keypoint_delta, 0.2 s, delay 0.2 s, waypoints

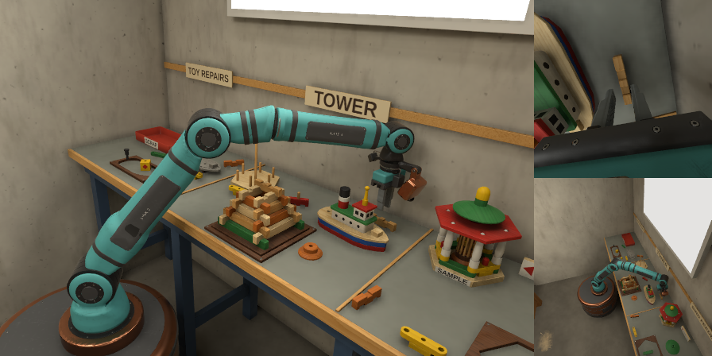R 393 562 1119, -1 100 0, 78 1 63, 26. Base. Camera 636, 1 40 92, 100 -4 0

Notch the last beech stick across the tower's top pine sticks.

R501532499 B500500500
